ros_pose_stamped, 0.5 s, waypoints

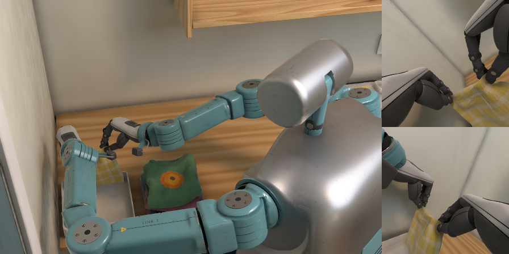R 594 150 192, 47 36 -81, 88 -16 44, 0, tips 16 39 125, 22 52 126, 8 52 125. L 654 233 194, 41 -15 -90, -84 31 -44, 0, tips 15 -41 124, 22 -50 126, 4 -41 120. Base. Camera -355 862 1234, 51 -57 -64, -74 -67 1
right_pose: {position: {x: 0.5944, y: 0.1500, z: 0.1919}, orientation: {x: 0.697, y: 0.648, z: 0.307, w: 0.029}}
right_gripper: {position: 0.0000}
right_thumb: {thumb_x: 0.0159, thumb_y: 0.0385, thumb_z: 0.1248}
right_index: {index_x: 0.0223, index_y: 0.0518, index_z: 0.1261}
right_middle: {middle_x: 0.0075, middle_y: 0.0518, middle_z: 0.1252}
left_pose: {position: {x: 0.6536, y: 0.2329, z: 0.1936}, orientation: {x: -0.558, y: 0.798, z: -0.186, w: 0.130}}
left_gripper: {position: 0.0000}
left_thumb: {thumb_x: 0.0152, thumb_y: -0.0410, thumb_z: 0.1238}
left_index: {index_x: 0.0218, index_y: -0.0503, index_z: 0.1257}
left_middle: {middle_x: 0.0044, middle_y: -0.0408, middle_z: 0.1204}
base: {forward: 0.0000, left: 0.0000, turn_left: 0.000}

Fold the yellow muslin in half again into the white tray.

right_pose: {position: {x: 0.6352, y: 0.1201, z: 0.2011}, orientation: {x: 0.682, y: 0.648, z: 0.334, w: 0.062}}
right_thumb: {thumb_x: 0.0198, thumb_y: 0.0737, thumb_z: 0.1066}
right_index: {index_x: 0.0179, index_y: 0.0268, index_z: 0.1131}
right_middle: {middle_x: 0.0053, middle_y: 0.0404, middle_z: 0.1186}
left_pose: {position: {x: 0.6950, y: 0.2038, z: 0.2021}, orientation: {x: -0.552, y: 0.790, z: -0.219, w: 0.151}}
left_thumb: {thumb_x: 0.0192, thumb_y: -0.0716, thumb_z: 0.1070}
left_index: {index_x: 0.0180, index_y: -0.0250, index_z: 0.1129}
left_middle: {middle_x: 0.0049, middle_y: -0.0394, middle_z: 0.1193}
